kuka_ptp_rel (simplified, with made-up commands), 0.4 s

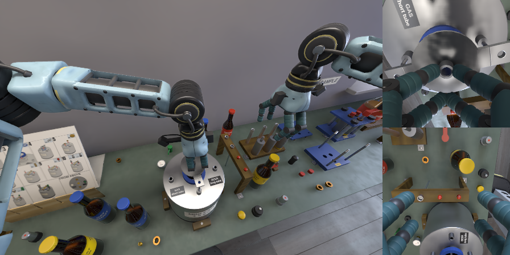R joints 127 59 -109 107 -69 97 32, 435 -260 1072, 0 0 -100, -97 -26 0, 67, tips 19 -42 131, 19 42 131, -19 41 131, -19 -42 131. L joints 115 21 -101 113 -70 72 89, 358 -24 997, 1 -14 -99, 100 3 1, 10, tips 18 13 130, 19 -13 130, -19 -5 130, -19 5 130. Torso joints 666. Base. Head 0 45. Camera 135 -3 1368, 70 0 -71, 0 -100 0

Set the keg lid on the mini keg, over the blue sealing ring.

R: PTP_REL {A1 0.03, A2 0.18, A3 0.00, A4 0.10, A5 -0.03, A6 0.02, A7 -0.06}
R: GRIP(67.7)
L: PTP_REL {A1 -0.57, A2 -0.47, A3 -0.47, A4 0.20, A5 -0.73, A6 -0.61, A7 0.08}
L: GRIP(0.0)
